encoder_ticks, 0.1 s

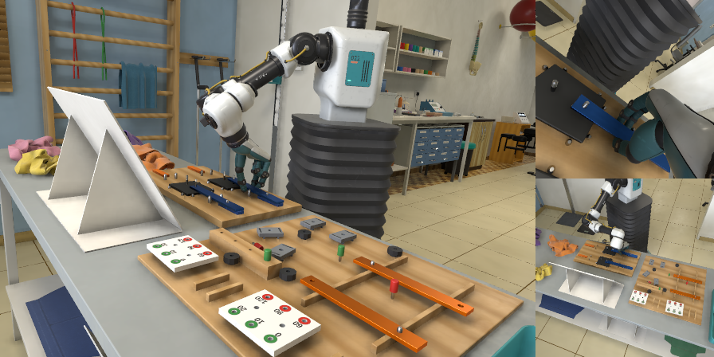R joints 5 55 106 94 -107 -97, 315 -369 41, 3 2 -100, -50 87 0, 18, tips 16 29 124, 24 62 126, 6 62 125, -10 43 56, -22 42 51. Torso joints 332. Base. Camera 1314 -513 315, -95 18 -24, 17 98 7
2101,2673,3256,3120,826,942,18,16,29,124,24,62,126,6,62,125,-10,43,56,-22,42,51,332,0,0,2048

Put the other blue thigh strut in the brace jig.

2099,2670,3255,3115,826,939,4,17,50,117,22,50,122,6,53,121,-11,43,55,-22,42,51,332,0,0,2048
